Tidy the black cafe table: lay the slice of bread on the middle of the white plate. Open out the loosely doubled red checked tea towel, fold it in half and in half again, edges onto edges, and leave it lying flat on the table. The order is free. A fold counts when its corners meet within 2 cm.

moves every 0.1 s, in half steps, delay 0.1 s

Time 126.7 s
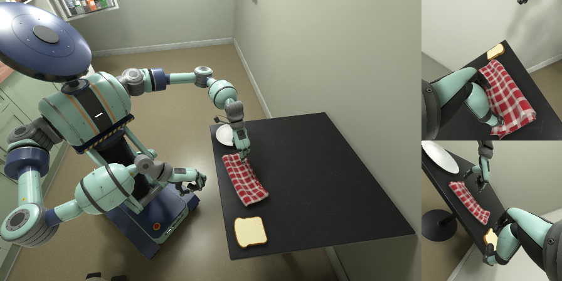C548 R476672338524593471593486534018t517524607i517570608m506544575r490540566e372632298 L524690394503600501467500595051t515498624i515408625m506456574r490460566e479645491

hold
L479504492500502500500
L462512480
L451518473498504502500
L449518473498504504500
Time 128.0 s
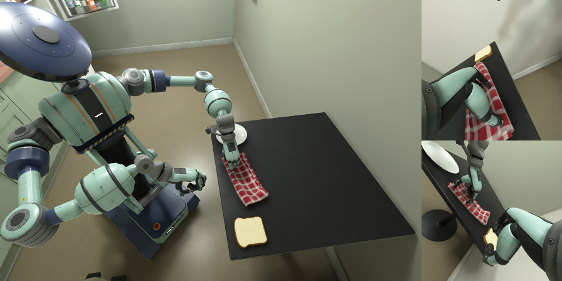C548 R476672338524593471593486534018t517524607i517570608m506544575r490540566e372632298 L513702387500600500471500596051t515498624i515408625m506456574r490460566e479651489

L505512506
L502510502
L500506500
hold
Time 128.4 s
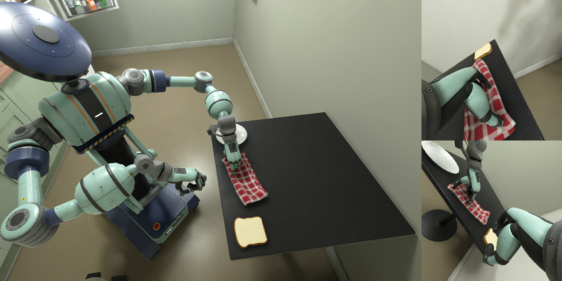C548 R476672338524593471593486534018t517524607i517570608m506544575r490540566e372632298 L515704388500600500471500596052t515499624i515408625m506456574r490460566e478651489

hold
Lt500498500
L498492502
L498474504
L503458510500498500500t500497499i500505495e507486489
L512454521500492500500t500494495i500508490e506482495
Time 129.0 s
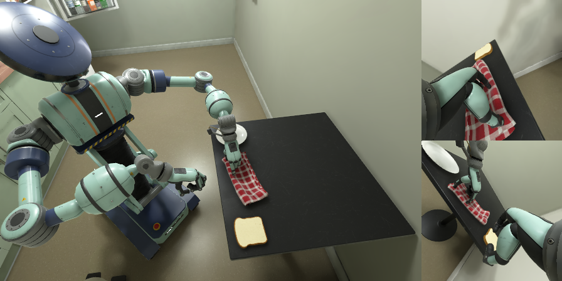C548 R476672338524593471593486534018t517524607i517570608m506544575r490540566e372632298 L515702388500600500471500596051t515498624i515408625m506456574r490460566e479651489

L524466534500484500500t500491488i500510486e502488502
L533486547498476500500t501489484i501509487e497492512
L538500554500474500500t501491487i502509492e495500513
L540504554500474500500i501503497e495502511
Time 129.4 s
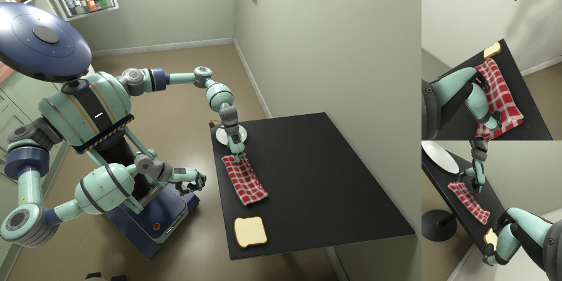C548 R476672338524593471593486534018t517524607i517570608m506544575r490540566e372632298 L520696394500600500460500592034t516487613i515421611m506456574r490460566e478646494

L535508549500476500500t500497498i500503500
L530512541500480500500t500496500i500503500
L525520530500486500500t500496500i500504499r500500499
L518526518500492498500t500499500i500501500r501500500
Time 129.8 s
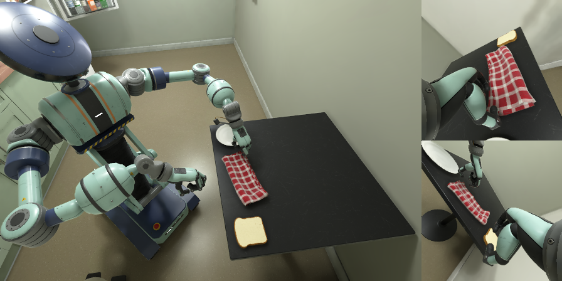C548 R476672338524593471593486534018t517524607i517570608m506544575r490540566e372632298 L527698405499600500445500583025t516481607i516426608m506456574r490460566e475645499

L509522509i500501500r501500500
L502510504t500498499i500504499m500500499r500500499
Lt500501500i500499500m500500501r499500500
Lt500499500i500499500
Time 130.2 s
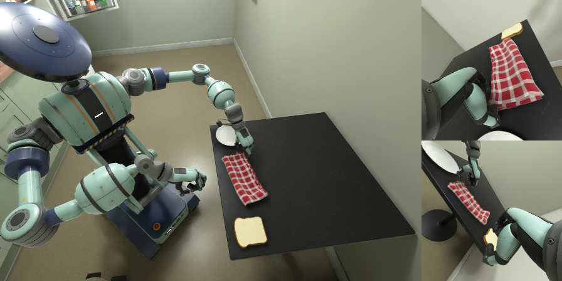C548 R476672338524593471593486534018t517524607i517570608m506544575r490540566e372632298 L531702407500600500442500581022t516479606i517429607m506456574r491460566e475647500

Lm500500501r500500501
L498502500
L500506500
L500508498
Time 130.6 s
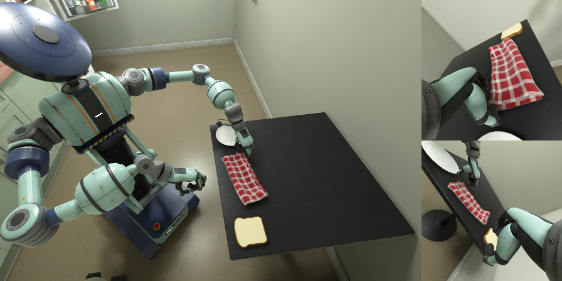C548 R476672338524593471593486534018t517524607i517570608m506544575r490540566e372632298 L531703407500600500442500582021t516478606i517428607m506456575r490460566e475647500

L500508498
L500508498
L500510498
L500510498
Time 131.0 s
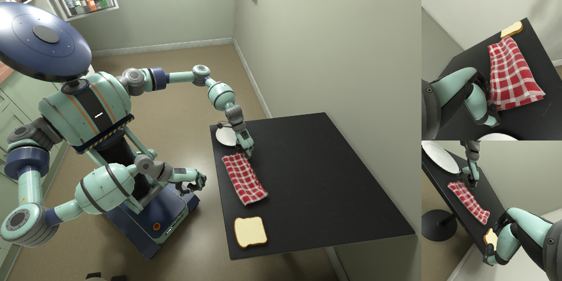C548 R476672338524593471593486534018t517524607i517570608m506544575r490540566e372632298 L531705406500600500442500582021t516478606i517428607m506456575r490460566e475648499

L498510498
L496510500
L496510502
L498508502
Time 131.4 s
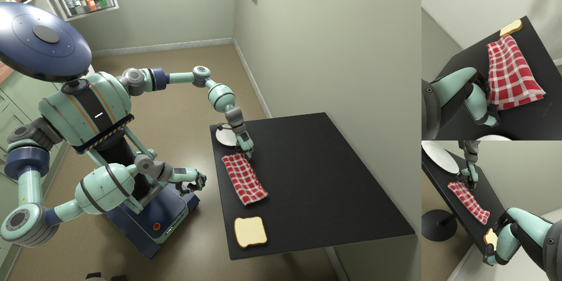C548 R476672338524593471593486534018t517524607i517570608m506544575r490540566e372632298 L531708406500600500442500582021t516478606i517428607m506456575r490460566e475649498

L498508500
L498506500
L498504502
L498506502i500499501
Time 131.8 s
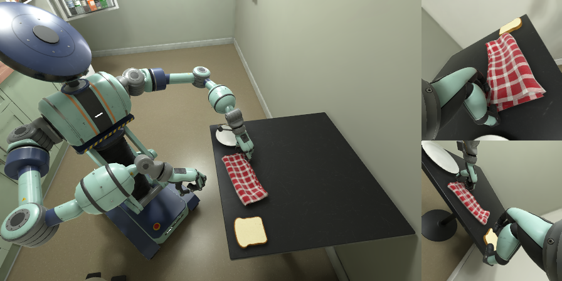C548 R476672338524593471593486534018t517524607i517570608m506544575r490540566e372632298 L531709406500600500442500582021t516478606i517429607m506456575r490460566e475649498

L496498500
L496498502t501500500
hold
Li499499501
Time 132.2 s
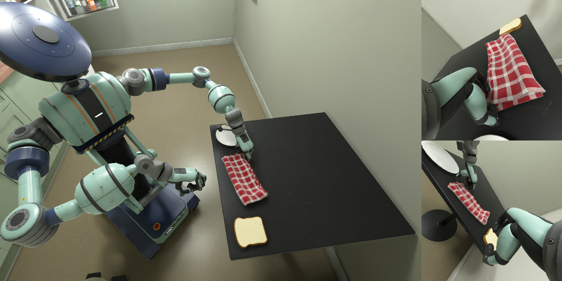C548 R476672338524593471593486534018t517524607i517570608m506544575r490540566e372632298 L531709406500600500442500582021t517478606i517428607m506456575r490460566e475649498

hold
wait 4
L500502502500504502500
L500502502500510502500
L500502502500518500500t500496500i500504500
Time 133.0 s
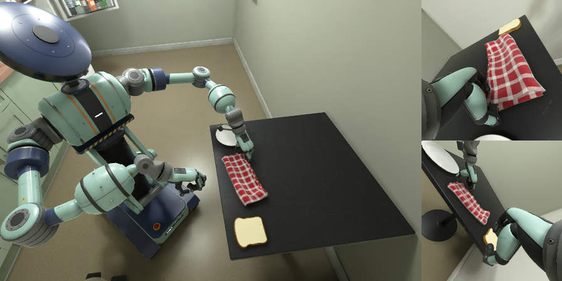C548 R476672338524593471593486534018t517524607i517570608m506544575r490540566e372632298 L531709406500600500444500583021t517478606i517428608m506456575r490460566e475649498

L502502502500524500500t500497499i501503499m500500499r500500499
L502502502500526500500t500493499i501507498m500500497r500500497
L500502502500526500500t500490498i501509497
L500502502500522500500t500491498m500500497r500500497
